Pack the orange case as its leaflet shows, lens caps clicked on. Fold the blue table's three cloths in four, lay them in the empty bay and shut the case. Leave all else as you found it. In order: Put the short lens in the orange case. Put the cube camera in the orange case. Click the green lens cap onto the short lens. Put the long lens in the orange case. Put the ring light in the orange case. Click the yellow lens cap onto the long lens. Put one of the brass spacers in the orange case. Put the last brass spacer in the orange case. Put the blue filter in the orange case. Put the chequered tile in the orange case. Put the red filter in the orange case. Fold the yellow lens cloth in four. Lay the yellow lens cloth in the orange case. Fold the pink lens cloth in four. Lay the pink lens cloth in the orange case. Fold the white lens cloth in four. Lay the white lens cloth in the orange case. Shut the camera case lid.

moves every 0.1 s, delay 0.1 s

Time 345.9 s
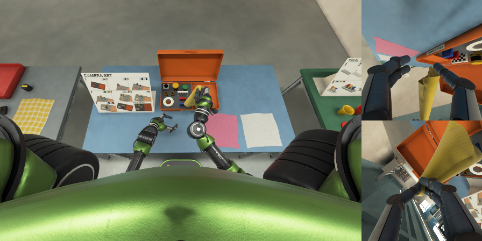C569 R528650349504540592448579468000t500496646i512504647m488506648e573650228 L488705326568564536453500588046t500532645i512469647m488469647e435645211 E500569

hold
hold
R500499499
hold
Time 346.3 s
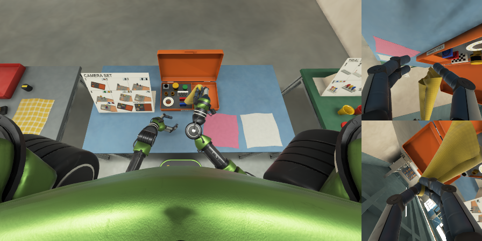C569 R528650350506534594448581474000t500496646i512504647m488506648e573650229 L488705326568564536453500588046t500532645i512469647m488469647e435645211 E500569

hold
hold
hold
hold
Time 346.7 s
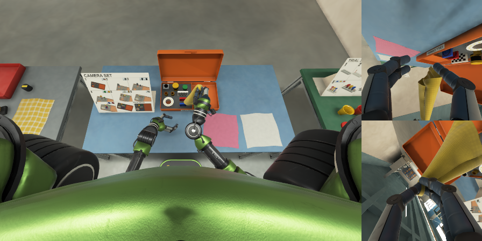C569 R527650350506534594448581474000t500496646i512504647m488506648e572650229 L488705326568564536453500588046t500532645i512469647m488469647e435645211 E500569

hold
hold
hold
hold
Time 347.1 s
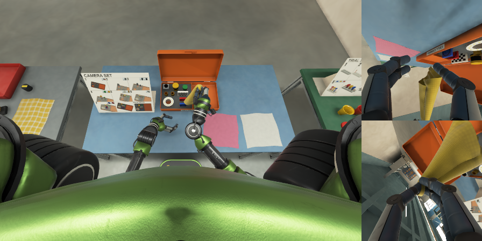C569 R528650350506535594448581474000t500496646i512504647m488506648e572650229 L488705326568564536453500588046t500532645i512469647m488469647e435645211 E500569

hold
hold
hold
hold
hold
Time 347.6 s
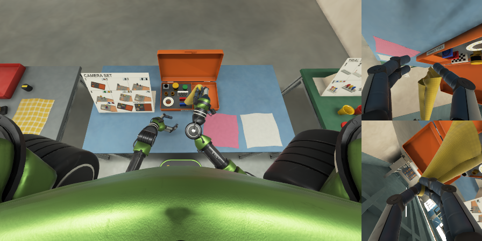C569 R528650350506535594448581474000t500496646i512504647m488506648e572650229 L488705326568564536453500588046t500532645i512469647m488469647e435645211 E500569

hold
L505495503501499498500
L511490508503499495500t500497500i500503500m500503500
L519482514506499490500
L525476519508499486500i500502500
L529473521509499484500t500494499i500505499m500505499
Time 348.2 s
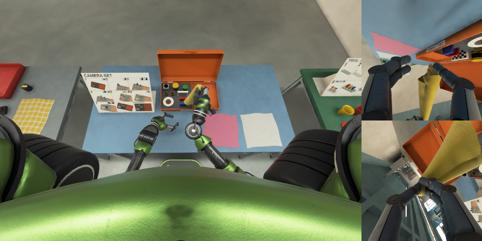C569 R528650350506535594448581474000t500496646i512504647m488506648e572650229 L491702328570560538452500588043t500530645i512471647m488471647e435646212 E500569

L531471523509498483500t500496500i500505500m500505500
L531472523509498484500t500496500m500505500
L531474522508499486500t500499500i500501500m500501500
L530478520506499488500t500494499i500504499m500504499
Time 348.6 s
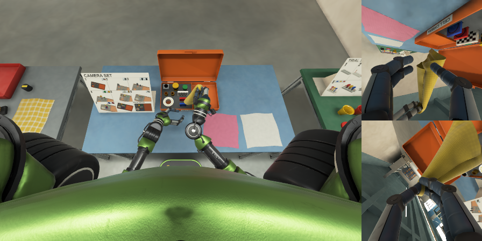C569 R528650350506535594448581474000t500496646i512504647m488506648e572650229 L500693335578543545450500587033t500526645i512475646m488476646e434648218 E500569

L528482519505500491500t500500501i500501500m500501500
L525488517t500496499i500504499m500504499
L523491516502500497500t500501501i500501501m500500501
L519495513t500496499i500502500m500502500
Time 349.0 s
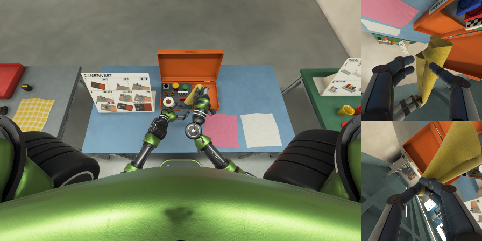C569 R528650350506535594448581474000t500496646i512504647m488506648e572650229 L509687342582532547450500587028t500523645i512478646m488478646e435650225 E500569

L515496510t500501501i500499501m500499501
L509498505
L505498502
hold
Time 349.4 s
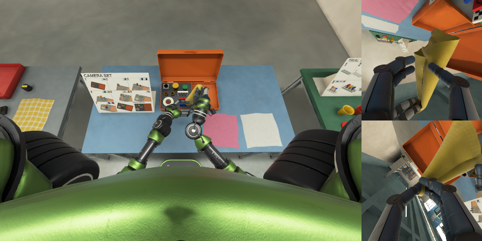C569 R526652346506535594448581473000t500496646i512504647m488506648e571651226 L513687342582531548450500586027t500522645i512478647m488479647e435653226 E500569

hold
hold
hold
hold
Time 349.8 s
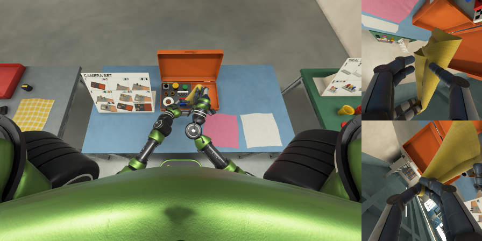C569 R528650350506535594448581474000t500496646i512504647m488506648e572650229 L515686346582531548450500587028t500523646i512478647m488478647e437651230 E500569

hold
hold
hold
hold
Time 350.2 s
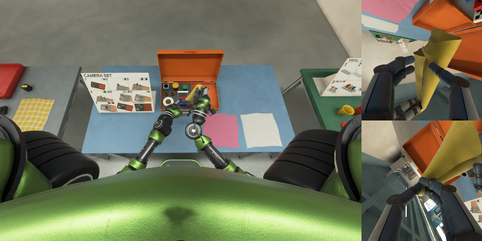C569 R526652346506535594448581473000t500496646i512504647m488506648e571651226 L514687343582531548450500586028t500523646i512478647m488478647e436653227 E500569

hold
hold
L502500500
L504500502
L507500504
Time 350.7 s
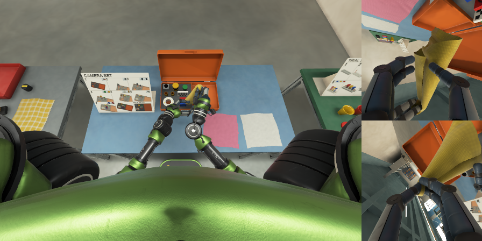C569 R528650350506535594448581474000t500496646i512504647m488506648e572650229 L515686346582531548450500587028t500523646i512478647m488478647e437651230 E500569

L509500505
L511500505
L512500504
L513500502
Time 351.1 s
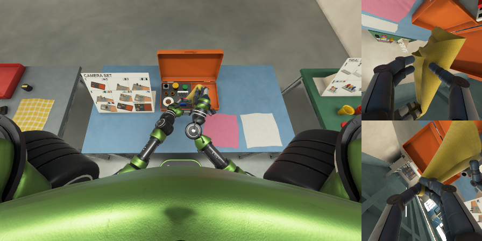C569 R526652347506535594448581473000t500497646i512504647m488506648e571651226 L517687345582531548450500586028t500523646i512478647m488478647e437653230 E500569

L513499501
L513499500
L513499499
L511500498
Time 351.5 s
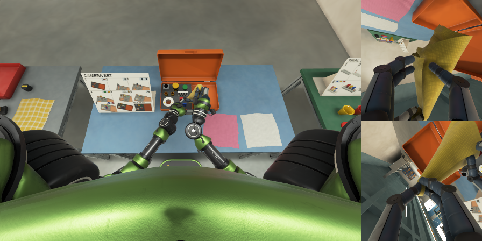C569 R526652346506535594448581473000t500497646i512504647m488506648e571651226 L521687345582531548450500586028t500523646i512478647m488478647e437654232 E500569

L509500498
hold
L503499499
hold
